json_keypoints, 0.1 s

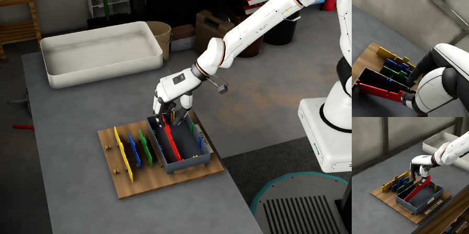R 660 -11 129, 13 3 -99, 98 12 13, 9, tips 21 45 176, 22 89 179, 9 61 105, -14 57 94, -31 56 84. Base. Camera 745 1102 1175, -7 -73 -68, -100 9 0
{"arm": {"points": [643.9, -14.4, 248.4, 645.3, -13.0, 127.6, 673.7, -9.6, 131.4], "thumb": [20.9, 45.2, 175.9], "index": [22.4, 89.4, 178.5], "middle": [9.3, 61.4, 105.1], "ring": [-14.4, 56.7, 93.8], "little": [-30.6, 56.2, 83.8]}, "base": [0.0, 0.0, 0.000]}

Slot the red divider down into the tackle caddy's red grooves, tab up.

{"arm": {"points": [644.8, -18.3, 231.6, 646.8, -16.8, 110.8, 674.3, -13.5, 114.5], "thumb": [20.9, 45.3, 175.9], "index": [22.2, 89.4, 178.5], "middle": [9.2, 61.5, 105.3], "little": [-30.3, 55.2, 84.6]}, "base": [0.0, -0.2, 0.000]}
